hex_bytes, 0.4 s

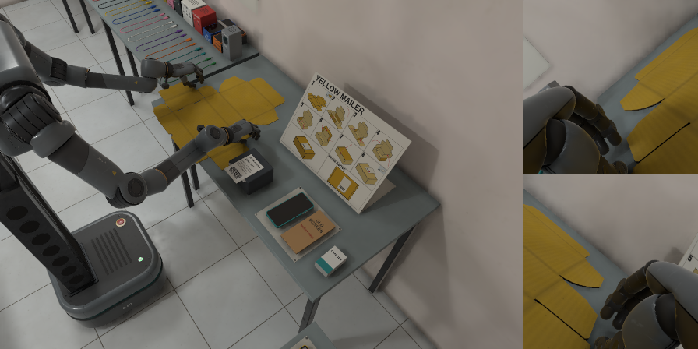R -42 1103 1037, 32 91 27, 68 -42 60, 19, tips 17 31 123, 25 66 125, 6 66 124, -14 66 121. L -269 1104 1359, 36 91 22, -78 42 -46, 18, tips 17 -32 122, 25 -66 124, 6 -66 124, -14 -66 121. Base. Camera 1125, 1 79 61, 100 -1 0

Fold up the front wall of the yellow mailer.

8FE60C7137F8808800BBD8027DA80D800800800800800800800800800776A336FC800800800BA080082C806800800800800800800800800800800800800
